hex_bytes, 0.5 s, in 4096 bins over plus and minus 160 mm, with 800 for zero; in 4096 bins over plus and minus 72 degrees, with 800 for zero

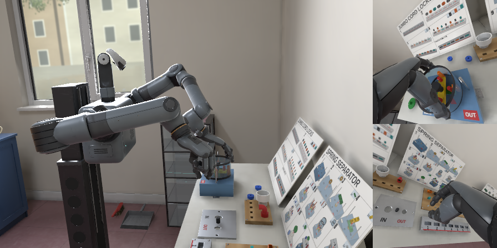R 34 361 881, 0 100 -1, 86 -1 -51, 4, tips 17 32 124, 25 61 125, 6 44 75, -13 40 67. L 114 447 1243, 0 100 -1, -96 0 -27, 96, tips 18 18 119, 30 -111 121, 6 -112 123, -18 -106 121. Base. Camera 573, -1 22 98, 100 5 0

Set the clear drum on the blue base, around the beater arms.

8047FC802800800800F6E8008008008008008008008008008008008007FE80686480080080000080D8FB7BB80C7217BF8007417D98017AC7E6800800800
